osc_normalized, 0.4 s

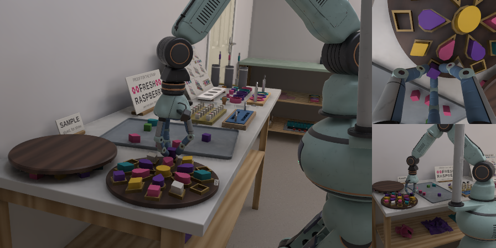R 355 330 44, -1 -1 -100, 95 32 -1, 23, tips 0 -19 146, 18 10 146, -16 9 147. Base. Camera -58 1112 365, 41 -87 -27, -89 -44 5

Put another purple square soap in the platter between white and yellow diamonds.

[0.000, -0.001, -0.038, 0.000, 0.000, 0.000, 0.89, 0.000, -0.019, 0.007, 0.023, 0.010, 0.011, -0.022, 0.010, 0.011, 0.000, 0.000, 0.000]
